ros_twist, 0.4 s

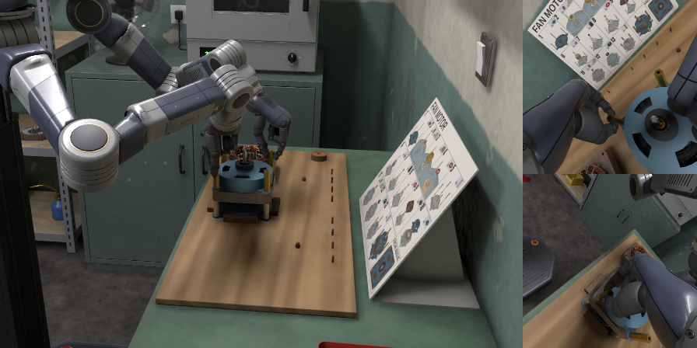R 433 -54 128, 0 0 -100, -32 95 0, 0, tips 18 37 123, 16 56 124, 7 44 63, -10 42 57, -21 41 52. L 545 58 127, 0 0 -100, -98 20 0, 0, tips 14 -36 123, 16 -58 125, 7 -44 64, -10 -41 57, -21 -40 52. Base. Camera 659 -1272 643, -9 92 -39, 99 11 2

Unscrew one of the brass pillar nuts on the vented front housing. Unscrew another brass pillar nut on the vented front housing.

right_twist: {linear: {x: -0.004, y: 0.000, z: -0.001}, angular: {x: 0.00, y: 0.00, z: 0.05}}
right_gripper: {position: 0.000}
right_thumb: {thumb_x: -0.004, thumb_y: 0.000, thumb_z: 0.000}
right_index: {index_x: 0.000, index_y: 0.000, index_z: 0.000}
right_middle: {middle_x: 0.000, middle_y: 0.003, middle_z: -0.001}
right_ring: {ring_x: -0.001, ring_y: 0.002, ring_z: -0.002}
right_little: {little_x: -0.001, little_y: 0.002, little_z: -0.002}
left_twist: {linear: {x: 0.001, y: 0.001, z: 0.000}, angular: {x: 0.00, y: 0.01, z: 0.04}}
left_gripper: {position: 0.000}
left_thumb: {thumb_x: 0.002, thumb_y: -0.002, thumb_z: 0.000}
left_index: {index_x: 0.000, index_y: 0.000, index_z: 0.000}
left_middle: {middle_x: 0.000, middle_y: -0.001, middle_z: -0.003}
left_ring: {ring_x: -0.002, ring_y: -0.002, ring_z: 0.000}
left_little: {little_x: -0.001, little_y: -0.002, little_z: -0.002}
cmd_vel: {linear: {x: 0.000, y: 0.000}, angular: {z: 0.000}}
